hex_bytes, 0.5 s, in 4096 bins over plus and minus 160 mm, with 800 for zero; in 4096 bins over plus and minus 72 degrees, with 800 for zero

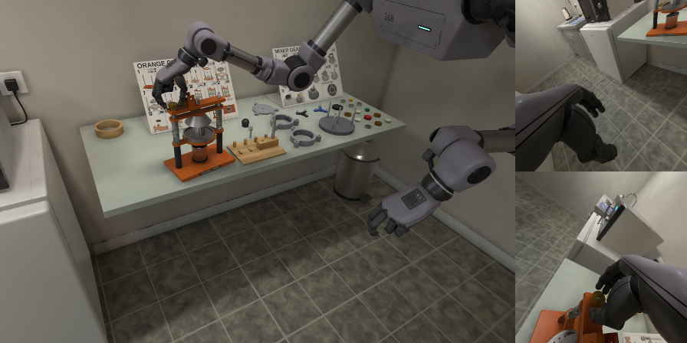R -246 432 949, 0 100 1, -95 0 -30, 33, tips 15 23 124, 23 70 125, 5 71 125, -11 40 66, -27 38 59. L 344 531 547, 8 98 19, 96 -12 25, 59, tips 15 -9 124, 24 -84 125, 5 -84 126, -11 -40 66, -27 -37 60. Base. Camera 1479, 3 58 81, 100 -6 0

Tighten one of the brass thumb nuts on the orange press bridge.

8017F17FE8107F61EFA8F80080080080080080080080080080080080080080080080080080080080080061B800800800800800800800800800800800800800800800800800800
